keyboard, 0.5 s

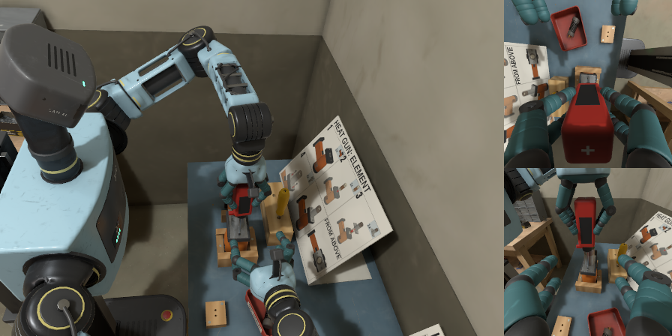R 70 659 382, -24 34 91, 97 0 25, 83, tips 19 -50 131, 19 50 131, -19 49 131, -19 -50 131. L 36 639 499, 2 100 0, -98 2 -18, 32, tips 19 24 130, 19 -24 130, -19 -25 130, -19 26 130. Base. Camera 946, 6 73 68, 100 -9 0

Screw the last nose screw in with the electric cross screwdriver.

L> a1 x15 index 1 0 0
